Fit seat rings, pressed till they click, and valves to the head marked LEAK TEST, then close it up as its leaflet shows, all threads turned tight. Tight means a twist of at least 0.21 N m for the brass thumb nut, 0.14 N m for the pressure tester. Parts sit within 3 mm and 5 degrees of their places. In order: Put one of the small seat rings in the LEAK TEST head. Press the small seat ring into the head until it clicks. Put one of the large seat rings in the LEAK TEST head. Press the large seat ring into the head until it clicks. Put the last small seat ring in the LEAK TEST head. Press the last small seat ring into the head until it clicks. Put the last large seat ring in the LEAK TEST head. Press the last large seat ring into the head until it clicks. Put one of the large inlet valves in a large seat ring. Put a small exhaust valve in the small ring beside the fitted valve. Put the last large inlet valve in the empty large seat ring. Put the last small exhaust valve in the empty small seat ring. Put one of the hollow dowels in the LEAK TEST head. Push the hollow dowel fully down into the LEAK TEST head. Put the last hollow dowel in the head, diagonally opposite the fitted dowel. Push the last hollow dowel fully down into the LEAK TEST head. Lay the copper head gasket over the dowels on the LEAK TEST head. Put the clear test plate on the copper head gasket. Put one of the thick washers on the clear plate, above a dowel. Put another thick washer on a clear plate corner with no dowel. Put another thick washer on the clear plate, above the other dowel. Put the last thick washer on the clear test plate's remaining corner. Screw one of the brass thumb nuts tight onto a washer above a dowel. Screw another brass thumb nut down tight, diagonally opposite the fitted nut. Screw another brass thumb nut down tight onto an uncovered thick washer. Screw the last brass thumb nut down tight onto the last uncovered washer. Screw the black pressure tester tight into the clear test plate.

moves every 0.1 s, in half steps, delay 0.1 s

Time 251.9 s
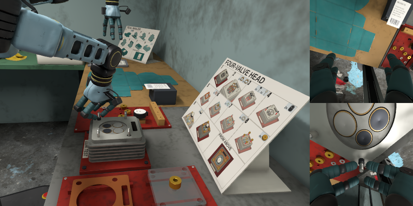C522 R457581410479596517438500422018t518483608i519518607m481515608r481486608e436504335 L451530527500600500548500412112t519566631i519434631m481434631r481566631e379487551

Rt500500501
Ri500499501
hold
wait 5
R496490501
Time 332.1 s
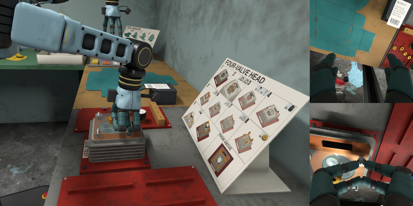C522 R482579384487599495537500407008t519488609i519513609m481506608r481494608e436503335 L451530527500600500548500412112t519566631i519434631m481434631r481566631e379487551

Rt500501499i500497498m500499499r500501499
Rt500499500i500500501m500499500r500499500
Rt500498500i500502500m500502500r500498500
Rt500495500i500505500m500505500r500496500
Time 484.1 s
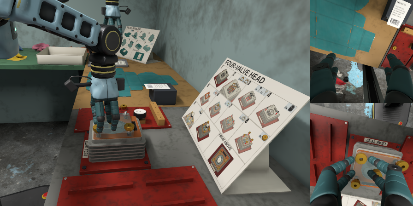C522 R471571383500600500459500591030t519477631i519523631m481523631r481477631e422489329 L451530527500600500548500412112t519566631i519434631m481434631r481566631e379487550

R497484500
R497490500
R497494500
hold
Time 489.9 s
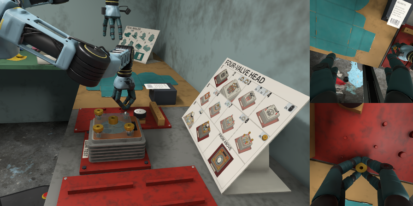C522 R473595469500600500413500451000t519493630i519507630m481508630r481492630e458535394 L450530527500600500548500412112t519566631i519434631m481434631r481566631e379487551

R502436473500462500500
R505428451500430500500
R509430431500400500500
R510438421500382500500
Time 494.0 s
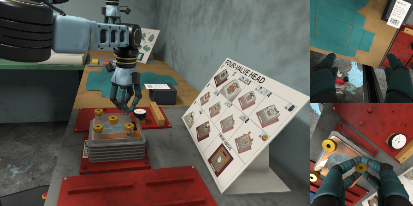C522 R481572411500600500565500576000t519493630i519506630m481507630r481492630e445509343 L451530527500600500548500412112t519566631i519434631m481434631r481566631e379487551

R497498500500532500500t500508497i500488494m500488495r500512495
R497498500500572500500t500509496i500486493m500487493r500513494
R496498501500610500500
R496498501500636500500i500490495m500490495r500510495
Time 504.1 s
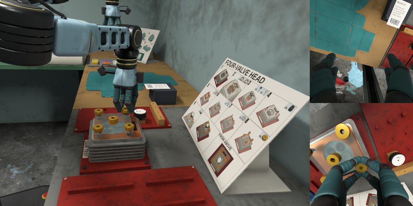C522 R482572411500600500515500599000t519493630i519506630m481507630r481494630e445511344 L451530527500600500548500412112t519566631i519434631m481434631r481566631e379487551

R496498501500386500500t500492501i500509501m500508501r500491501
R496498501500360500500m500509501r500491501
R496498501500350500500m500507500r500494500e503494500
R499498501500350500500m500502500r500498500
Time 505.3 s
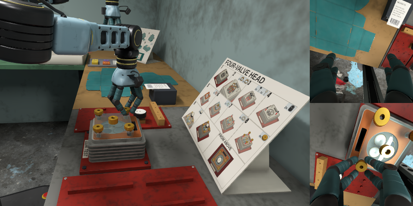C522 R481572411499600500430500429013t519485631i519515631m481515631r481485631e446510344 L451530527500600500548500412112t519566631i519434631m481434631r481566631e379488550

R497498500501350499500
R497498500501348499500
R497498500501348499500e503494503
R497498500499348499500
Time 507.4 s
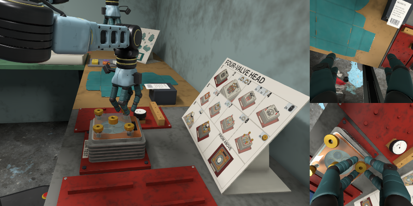C522 R481572411500600500556500583009t519487631i519513631m481513631r481487631e445510344 L451530527500600500548500412112t519566631i519434631m481434631r481566631e379487551

R497500500500612500500t500505500i500495500m500495500r500505500
R497500500500638500500t500505500i500495500m500500499r500499500
R496498501500648500500t499505500i500495500m500501500r500498500
R496498501500652500500t499503498i500495498m500495498r500505498
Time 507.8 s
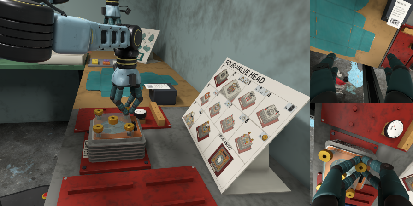C522 R482572411500600500595500533000t519493632i519508631m481510631r481491631e446510344 L451530527500600500548500412112t519566631i519434631m481434631r481566631e379487550

R496498501501652499500t500506496i500489494m500488495r500511495
R496498501501652499500t500509494i500484491m500483492r500517492
R497498503501652499500r500514493
R497496503500652500500m500485493r500512494
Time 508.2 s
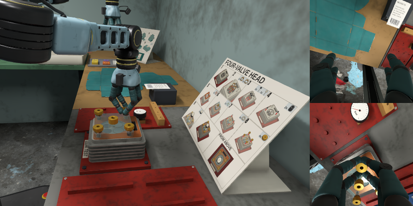C522 R481573411500600500585500447000t519494630i519506630m481507630r481495629e445510344 L451530527500600500548500412112t519566631i519434631m481434631r481566631e379487551

R497496503500652500500t500509496r500512494e506498506
R496496501500652500500
R496496501500652500500
R496498501500652500500
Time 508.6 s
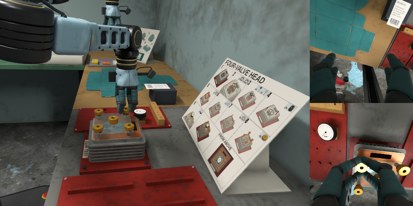C522 R482573411500600500511500401000t519494630i519506630m481507630r481495629e445510344 L451530527500600500548500412112t519566631i519434631m481434631r481566631e379487551

R496498501500652500500
R496496501499652499500
R496496501499652499500
R497496503500652500500
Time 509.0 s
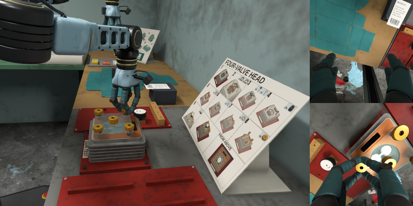C522 R482573411500600500429500429000t519494630i519505630m481507630r481495629e445510344 L451530527500600500548500412112t519566631i519434631m481434631r481566631e379487551

R497498503500652500500
R497498503500652500500
R494496503500652500500e503500503
R494496503500650500500
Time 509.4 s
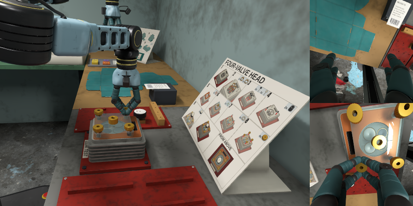C522 R482573411500600500401500511000t519494630i519505630m481507630r481495629e445511344 L451530527500600500548500412112t519566631i519434631m481434631r481566631e379487551

R497496503500650500500
R497498503500652500500
R497496503500652500500
R496496501500652500500
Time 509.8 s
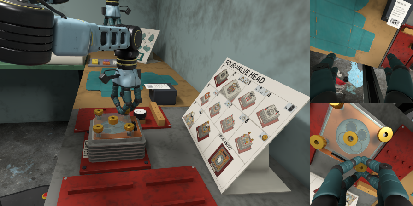C522 R482573411500600500446500584000t519494630i519505630m481506630r481495629e445511344 L451530527500600500548500412112t519566631i519434631m481434631r481566631e379487551

R496498501500644500500
R496498501500602500500
R496496501500554500500
hold
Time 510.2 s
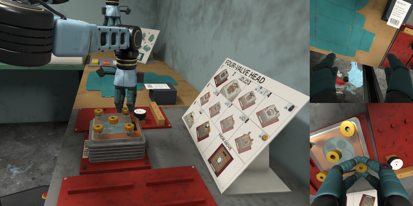C522 R482573411500600500518500598000t519494630i519505630m481506630r481495629e445511344 L451530527500600500548500412112t519566631i519434631m481434631r481566631e379487551

hold
hold
R497496503500486500500t499506497i500491495m500490495r500508496e506496506
R497496503500466500500t499501500i500499499m500498500r500501500
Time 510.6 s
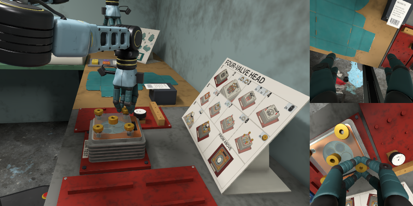C522 R482573411500600500522500598000t519494630i519505630m481507630r481495629e445511344 L451530527500600500548500412112t519566631i519434631m481434631r481566631e379487551

R496496501500424500500t500492501i500508501m500508501r500491502
R496498501500388500500i500508501r500492501
R496498501500360500500t500492500m500510501r500491501
R496500501499352499500i500504500m500507501r500493500
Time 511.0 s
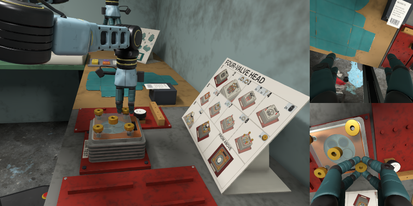C522 R481572411500600500476500597008t519487631i519511631m481512631r481488631e445510344 L451530527500600500548500412112t519566631i519434631m481434631r481566631e379487551

R497498500499348499500t500499500i500502500m500502500r500498500
R497498500500348500500
R497498500500348500500m500499500
R499500501500348500500r500501500
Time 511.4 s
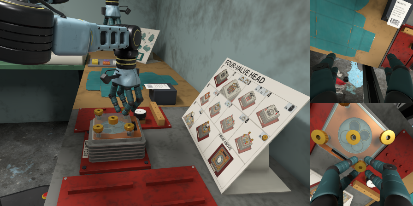C522 R481572411500600500410500543012t519485631i519514631m481516631r481485631e445511344 L451530527500600500548500412112t519566631i519434631m481434631r481566631e379487551

R497500500500348500500
R497498500500348500500
R497498500500350500500e503492500
R497498500500350500500
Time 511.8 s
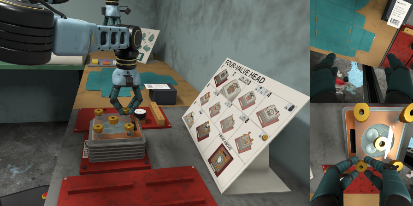C522 R481573411500600500410500456012t519486631i519514631m481515631r481485631e445510344 L451530527500600500548500412112t519566631i519434631m481434631r481566631e379487551

R499498501500348500500
R497498500500348500500
R497498500500348500500
R497498500501348499500
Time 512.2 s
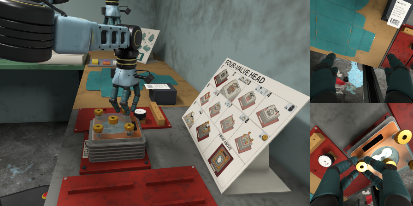C522 R481573411500600500478500402012t519486631i519514631m481515631r481485631e446510344 L451530527500600500548500412112t519566631i519434631m481434631r481566631e379487551

R497498500501348499500
R499498501500348500500
R499498501500350500500
R499498501500350500500
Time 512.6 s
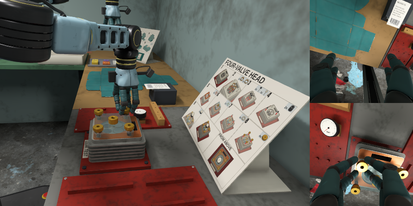C522 R481572411500600500562500422012t519486631i519514631m481515631r481485631e446510344 L451530527500600500548500412112t519566631i519434631m481434631r481566631e379487551

R497500500500348500500
R497500500500348500500
R497498500500348500500
R497498500500348500500
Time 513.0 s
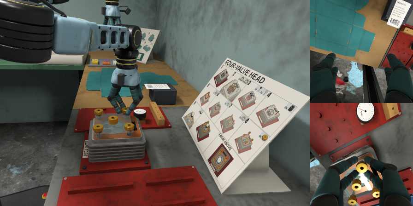C522 R481573411500600500600500500012t519486631i519514631m481515631r481485631e446510344 L451530527500600500548500412112t519566631i519434631m481434631r481566631e379487551

R497498500500348500500
R497498500500356500500e504496504
R497498500500398500500
hold
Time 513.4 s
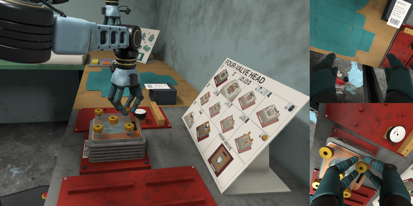C522 R481572411500600500565500576012t519486631i519514631m481515631r481485631e446509344 L451530527500600500548500412112t519566631i519434631m481434631r481566631e379487551

hold
hold
hold
R499498501500514500500t500505500i500495500m500495500r500505500
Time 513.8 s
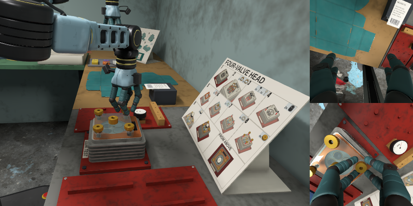C522 R481572411500600500554500584012t519486631i519514631m481515631r481485631e446509344 L451530527500600500548500412112t519566631i519434631m481434631r481566631e379487551

R499498501500532500500
R497500500500574500500t500505500i500495500m500495500
R497500500499612499500t500505500i500495500r500499500
R497500500500638500500t500505500i500495500m500500499r500499500
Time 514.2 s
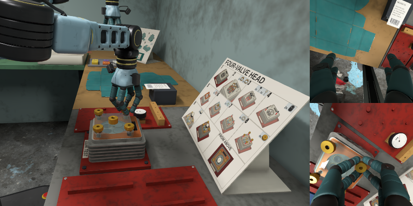C522 R481573411500600500580500560002t519491631i519509631m481511631r481489631e446509344 L451530527500600500548500412112t519566631i519434631m481434631r481566631e379487551

R496498501500648500500t500503500i500497500m500499500r500501500
R496498501500650500500t500503498i500495497m500493497r500507497
R497498500500652500500t500506496i500489494m500486494r500513495
R497498500499652499500t500510494i500483491m500480491r500518492
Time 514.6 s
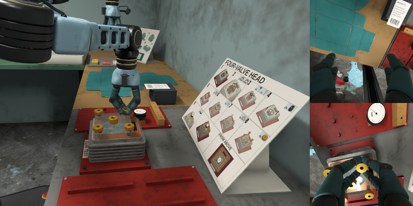C522 R481573411499600500597500478000t519494630i519506630m481509630r481493630e446510344 L451530527500600500548500412112t519566631i519434631m481434631r481566631e379487551

R499498501500652497500i500485492
R497498503499652499500e503496500
R497498503501652499500m500485493r500512494
R496496501500652500500t499507497i500488494
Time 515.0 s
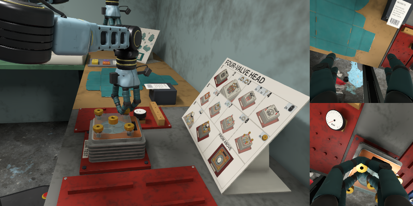C522 R482573411500600500543500410000t519496629i519503629m481507630r481495629e446510344 L451530527500600500548500412112t519566631i519434631m481434631r481566631e379487551

R496496501500650500500
R496498501500650500500
R496498501500652500500
R496498501500652500500
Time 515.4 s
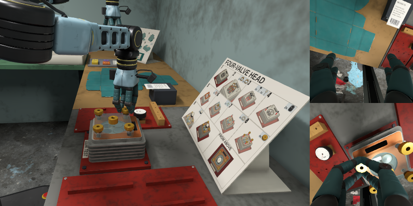C522 R482573411500600500457500410000t519496629i519503629m481507630r481495629e446510344 L451530527500600500548500412112t519566631i519434631m481434631r481566631e379487551

R494498503500652500500
R494498503500652500500
R494498503499652499500
R494498503500652500500
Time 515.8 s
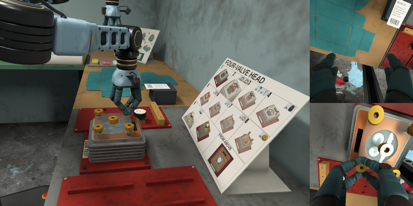C522 R482573411500600500403500477000t519495630i519503629m481507630r481495629e445510344 L451530527500600500548500412112t519566631i519434631m481434631r481566631e379487551

R496498504500650500500
R496498504500650500500r500512494e504500504
R496498504500652500500
R497498503500652500500
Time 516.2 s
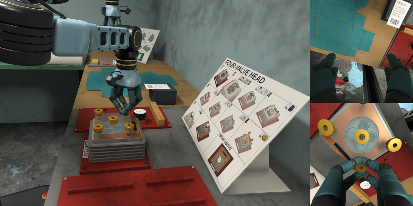C522 R481573411500600500421500561000t519495630i519503629m481506630r481495629e445510344 L451530527500600500548500412112t519566631i519434631m481434631r481566631e379487551

R497498503500652500500
R497498503500652500500
R496498501500644500500
R496498501501602499500
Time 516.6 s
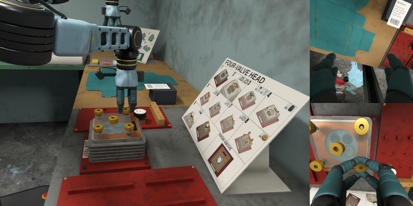C522 R482573411500600500498500600000t519495630i519503629m481504629r481496629e445511344 L451530527500600500548500413112t519566631i519434631m481434631r481566631e379487551

hold
hold
R496496501500504500500
hold
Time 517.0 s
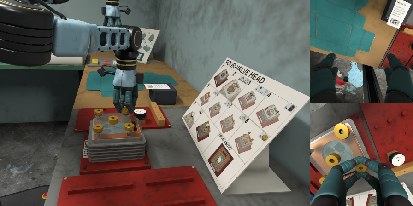C522 R482573411500600500521500598000t519495630i519503629m481504629r481496629e445511344 L451530527500600500548500412112t519566631i519434631m481434631r481566631e379487551

hold
R496496501500484500500m500489494
R496496501500466500500t500504497i500494496m500494496r500506497
R496496501499426499500t500496500i500504500m500503500r500496500
